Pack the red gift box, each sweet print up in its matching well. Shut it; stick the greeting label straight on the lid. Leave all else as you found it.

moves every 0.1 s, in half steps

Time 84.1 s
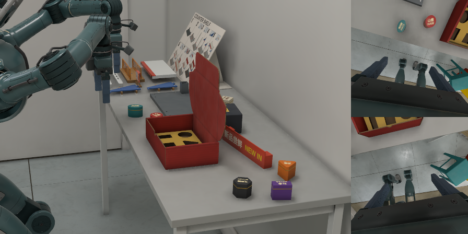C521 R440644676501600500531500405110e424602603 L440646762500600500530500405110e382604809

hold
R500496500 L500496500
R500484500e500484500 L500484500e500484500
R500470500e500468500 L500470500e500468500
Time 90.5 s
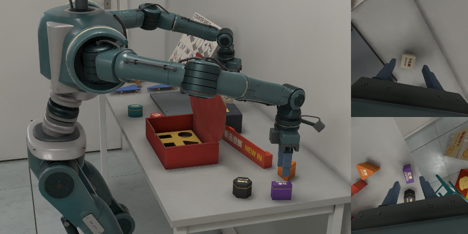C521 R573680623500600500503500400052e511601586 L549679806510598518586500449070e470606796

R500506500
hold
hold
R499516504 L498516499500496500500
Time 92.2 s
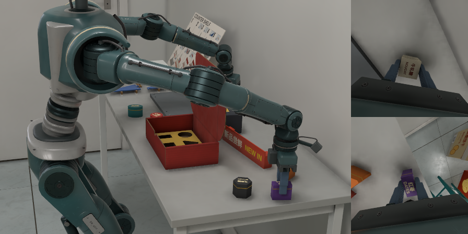C521 R573695624500600500503500400026e513608590 L548694806510598518588500452044e472615793

hold
R500500500500500500497
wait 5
R497482501
R494460505
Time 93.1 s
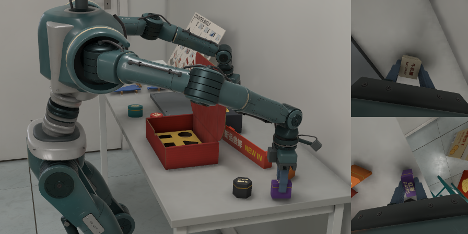C521 R572692624500600500503500400025e513607589 L548694806510598518588500452043e472615793

R477438514500498500500
R454428525500496500500
R432424535500496500500
R419428544500496500500
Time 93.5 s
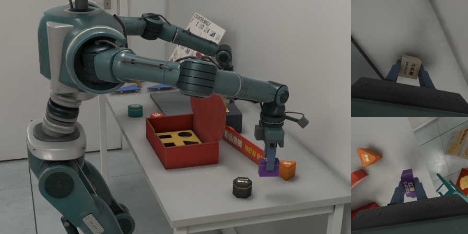C521 R561677630500600500505500400025e508600582 L548694806510598518588500452043e472615793

R411432549500494500500e475466473
R410440551499494502500e482470484
R410450558499494502500e490476493
R410456566499494502500e501480504
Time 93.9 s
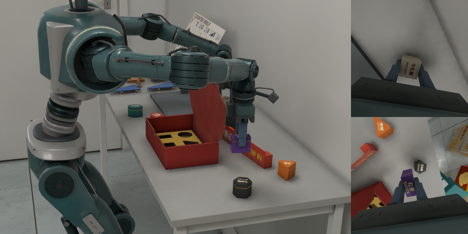C521 R541665641501600500510500400025e504593578 L548694806510598518588500452043e472615793

R413464577499494502500e514478521
R417474583499494502500e526476538
R421484590502492501500e536480553
R427490597502492501500e543482568
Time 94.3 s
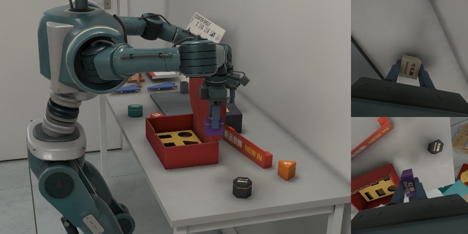C521 R523659660501600500515500401025e509588585 L548694806510598518588500452043e472615793

R431496600499494502500e548482587
R435500601499494502500e546484600
R438506604502494501500e540488605
R440508603502494501500
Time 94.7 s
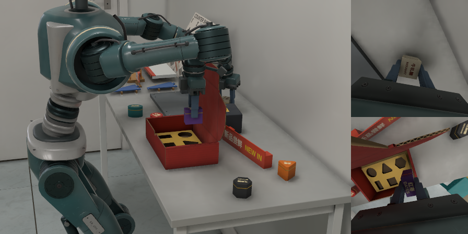C521 R508660682500600500519499402025e518585607 L548694806510598518588500452043e472615793

R442512603502494501500
R443514608502494501500
R445520606500494500500
R448524603500494500500e494512624
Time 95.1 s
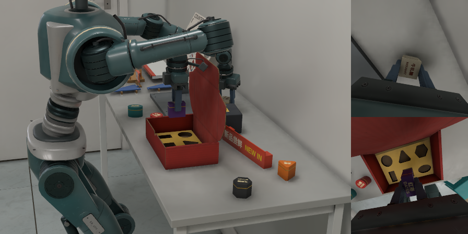C521 R496664705500600499524499403025e522587634 L548694806510598518588500452043e472615793

R453532594502496501500
R460538582502496501500
R471548560
R482552536
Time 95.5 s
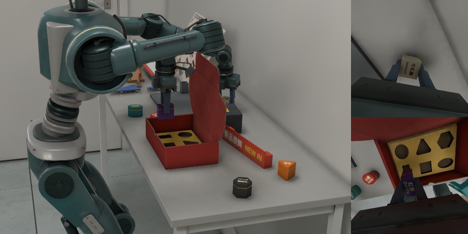C521 R487673720500600499526499403025e519592655 L548694806510598518588500452043e472615793

R493550517
R498544506
R500526500
hold
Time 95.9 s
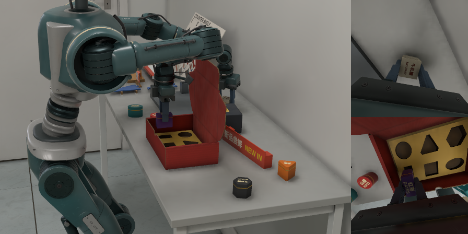C521 R487680722500600500526500404025e518598658 L548694806510598518588500452043e472615793

hold
hold
R500510500
R498522499500498500500
R496528499
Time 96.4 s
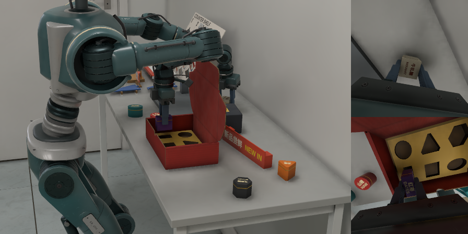C521 R486684721500600500527500404025e518599659 L548694806510598518588500452043e472615793

R498526499
R499526497
R498526499
R498524499
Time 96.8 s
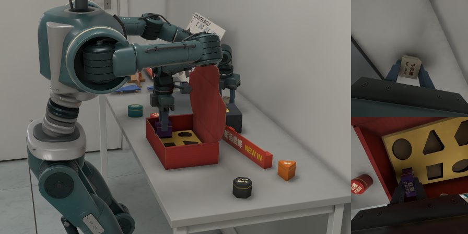C521 R486689721500600500527500404025e517603660 L548694806510598518588500452043e472615793

R498524499
R500524500
R500520500
R500512500
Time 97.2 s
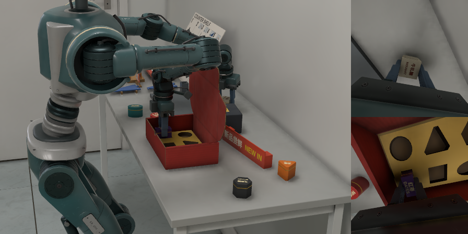C521 R486694721500600500527500404025e517606661 L548694806510598518588500452043e472615793

hold
hold
R500504500500500500509 L498478499
R500500500 L495456496e493466515
R500480500 L480434483500504500500
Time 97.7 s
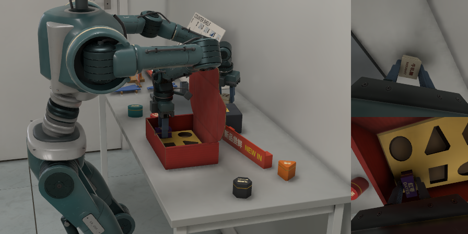C521 R486694721500600500527500404034e517606661 L548690805510598518588500452043e471612794

R501456496 L458420466500510500500
R508432482 L436418450500516500500
R515418465501502498500 L423424440500518500500
R528430431501506498500 L416434434499520502500e435460540
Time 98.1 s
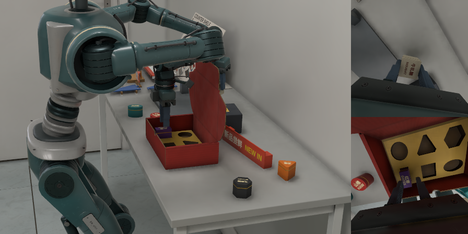C521 R488681717501600500527500404034e519597655 L535673795513598518582500443043e459600805

R539454403501508496538 L412440434499522502500e435462534
R546472389499510496500e513460385 L405444434499524502500
R546484387499510496500e504468382 L403450436497526501500
R549490385499512496500e496476375 L399458435497526501500
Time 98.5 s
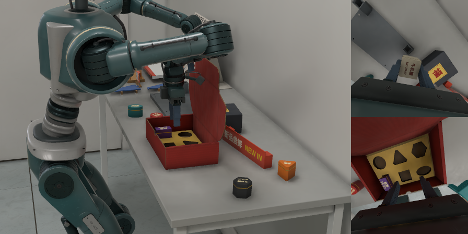C521 R497673695504600501520500402057e522588630 L516661781516598515571499429043e444594811

R551494386500512494500e485482369 L403470427499526502500
R555498385500512494500 L420484410499528502500
R559500386500514494500 L435498393499528502500
R564502390498514493500 L453508382500526500500
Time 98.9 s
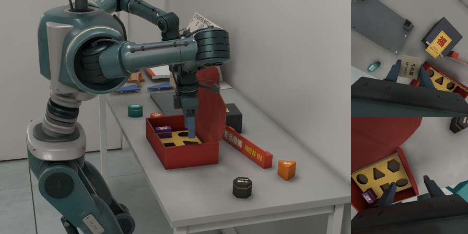C521 R509672670508600502510501401072e517587601 L498657762518598511555500416043e440592813

R569504396498514493500e447506395 L468516377500526500500
R579508401498514493500e445524403 L479522374499526502500
R590510413500514494500e452534426 L487524376499524502500
R601516431500514494500 L489528375499520502500
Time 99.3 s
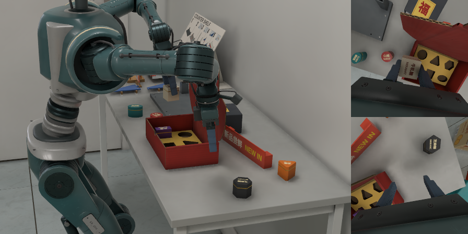C521 R527673649513599501500501400072e506591580 L493661735520598509538501408043e462591801

R613520454498514493500 L493530376498518499500e607510402
R619524481498512493500 L495532383498516499500e591516399
R620522504498510493500 L497536396498512499500e572526397
R621520523499510496500 L496544419
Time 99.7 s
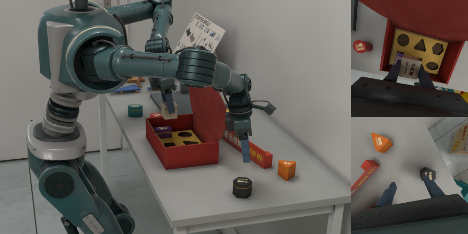C521 R552678644517598498490500400072e509594584 L492669710520598506528500404043e483595779

R620514538499510496500 L499548445
R613504542500508494500 L500550473
R600496542499506496500 L501544492
R575496534 L500526500
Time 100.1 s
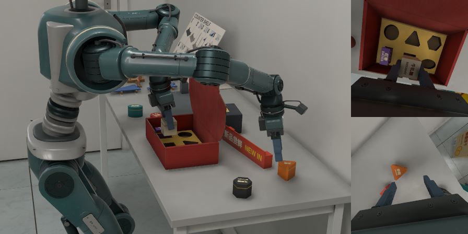C521 R576679651520598496484500401072e519598601 L492679702521598506527500404043e488603770

R549500524
R525500514
R506502508501500498500
R501500504
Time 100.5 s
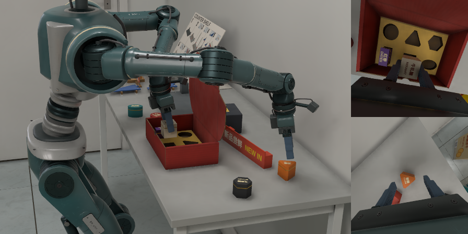C521 R583679654520598496484500401072e521600607 L492680702521598505527500404043e488604770

hold
L500500500
hold
R499510504 L500506500
R498526508 L500516500
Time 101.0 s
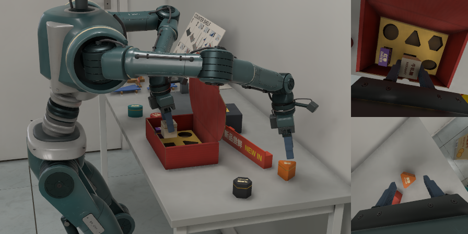C521 R583680655521598496484500401072e521600607 L492681702521598505527500404043e488604770

R498544508 L500524500
R498554506 L498526499502502501500
R499554502 L499524497
R500548500 L501524498e502510492
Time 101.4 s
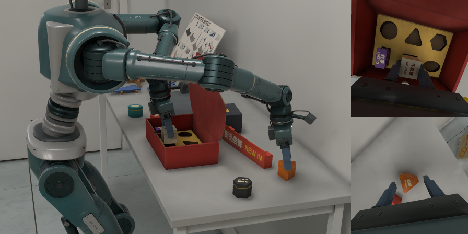C521 R583690656520598496484500401072e522606610 L492686702520598506526501404043e489607769

R500534500503498499471 L500524500e502508494
R500514500 L500522500
R500502500500500500500 L500522500
R500500500 L500522500
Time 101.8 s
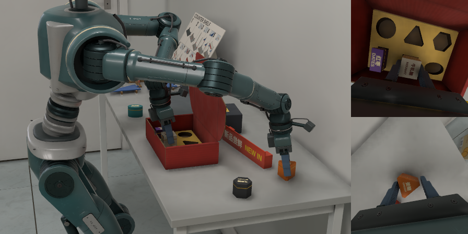C521 R583695656521598497484501401052e522608611 L492691702521598506526501404043e489610768

L500516500
L500506500
hold
R500500500500500500497
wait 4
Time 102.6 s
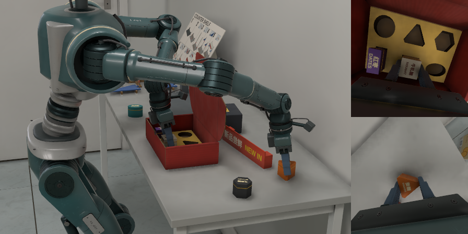C521 R583695656521598497484500401045e522608611 L492693702521598506526500404043e489611768

R501480498 L500502500500500500509
R495458496 L500498500
R481436488e492452466 L500480500e498498499
R462422475500502500500 L499456502e500470506
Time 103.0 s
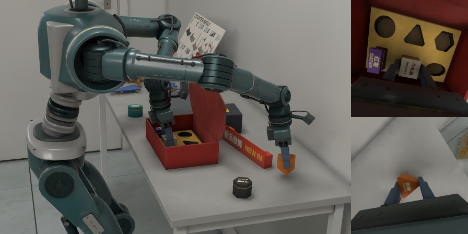C521 R582689656521598497484501401045e521603607 L492693702520598506526500404052e489611768

R440418464 L500426506499502502500e497444516
R421424458500502500500 L501404517
R407436462500502500500 L500402546499506504500
R395448467499502502500 L497412577498510506510
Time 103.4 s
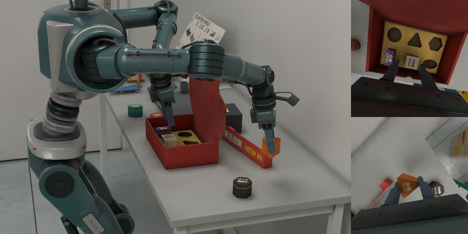C521 R565671646521598497483501401045e512591590 L492673707519598505524500403052e485598776

R389460480499504502500 L496432599499512508500
R384470495 L494454611499512508500
R384480516e474488475 L493476622499514510500
R389488538500504500500e497484503 L490494625499514510500e376500595
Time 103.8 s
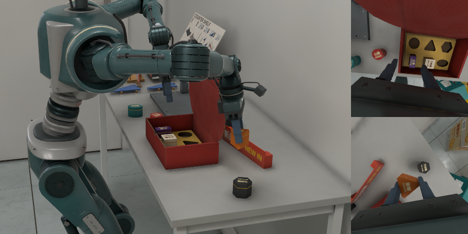C521 R544664644521598497481501402045e504588579 L491662727515599502516500401062e464592800

R400494563 L481508626499514510500
R417498583499504502500 L472518621501516509500
R435504599 L457528616501516509500
R449506610499502502500e561484620 L444532610501514509500
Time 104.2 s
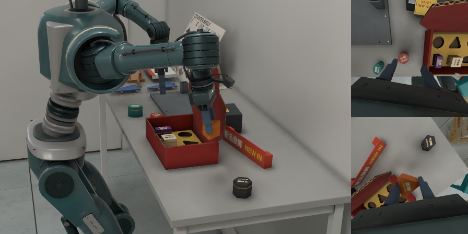C521 R522663661521598496478500402045e512585592 L484665757507600500503500400062e434597815

R458508613e551488630 L433536600501514509500
R466512615500502500500 L422538593501512509500
R471516617502504501500 L420538582502510507500
R474522616 L425536571503508505500
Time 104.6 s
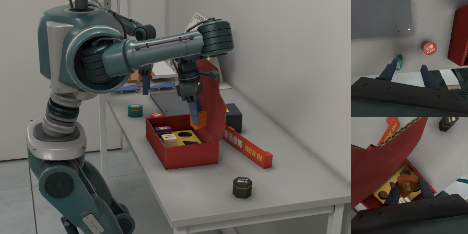C521 R513666686520598495476500403045e521585621 L468673777501600500494500400062e404604816

R479532600 L444532551
R485540581500500500500 L464526533
R493550555 L483516515
R496556532
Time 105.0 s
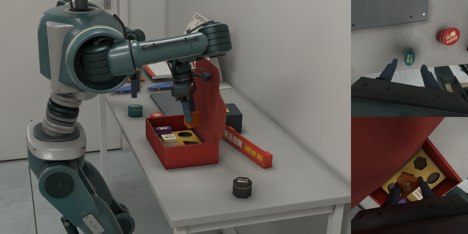C521 R509674704520598494475500403045e522592641 L459679785500600500492500400062e391606813

R498554514e498526525
R501544504
R502524501
R500508500
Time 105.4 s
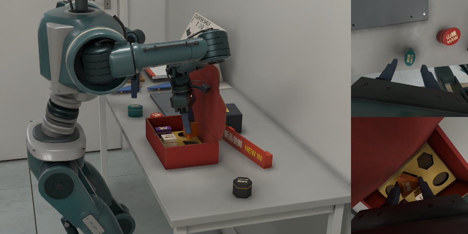C521 R509684706520598495476500403045e522597645 L459679785500600501492501400062e391607813

hold
hold
R501508498 L498520499498496499500
R501518498500502500500 L498542499498490499500
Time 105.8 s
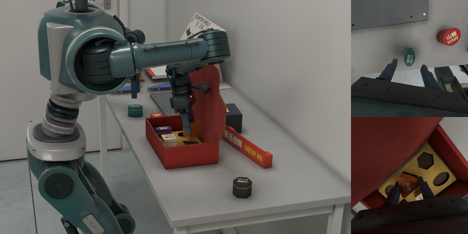C521 R509685706520598495476500403045e522597645 L459681785500600500493500400062e391607813

R501524498 L498556499500490500500
R500524500 L500558500500494500500
R500524500 L498554499
R500522500 L500544500500498500471
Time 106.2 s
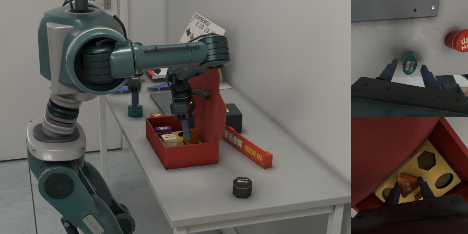C521 R509689706520598495475500403045e522601646 L459691785500600500499500400062e397607814

R500522500 L500526500
R500520500
R500512500
hold
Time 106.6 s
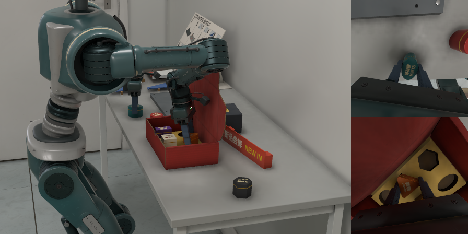C521 R509694706520598495475500403045e522603647 L458696785500600500499500400036e399607815

hold
hold
R500500500500500500509 L503480499500500500497
R500496500 L506460495500502500500
